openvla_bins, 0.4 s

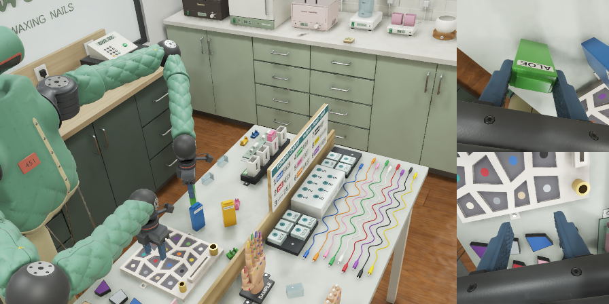R -233 323 1497, 8 82 57, 85 24 -47, 50. L -142 150 1818, 8 82 57, 4 57 -82, 47. Base. Camera 1246, -9 -82 -57

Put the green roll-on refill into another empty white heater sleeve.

128 128 128 128 128 128 117 149 92 124 129 141 135 96 128 128 128
